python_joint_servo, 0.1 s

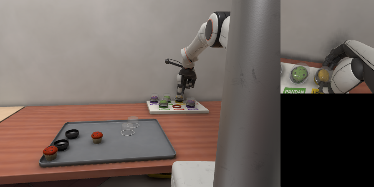R joints -2 63 44 -20 38 16, 955 33 874, 9 11 -99, 96 -28 5, 46, tips 21 31 177, 34 99 178, 9 99 178, -14 57 88, -30 57 79. Torso joints 491. Base. Camera -215 249 1143, 97 2 -22, 3 -100 0
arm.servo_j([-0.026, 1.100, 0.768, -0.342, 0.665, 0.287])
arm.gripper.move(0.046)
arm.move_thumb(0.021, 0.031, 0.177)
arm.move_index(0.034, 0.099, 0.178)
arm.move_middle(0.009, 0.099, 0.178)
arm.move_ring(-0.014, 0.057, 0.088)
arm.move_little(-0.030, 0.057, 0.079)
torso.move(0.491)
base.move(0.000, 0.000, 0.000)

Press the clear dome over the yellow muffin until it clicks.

arm.servo_j([-0.025, 1.094, 0.772, -0.341, 0.667, 0.284])
arm.gripper.move(0.031)
arm.move_thumb(0.021, 0.037, 0.176)
arm.move_index(0.033, 0.094, 0.177)
arm.move_middle(0.009, 0.097, 0.177)
arm.move_ring(-0.014, 0.057, 0.086)
arm.move_little(-0.030, 0.057, 0.077)
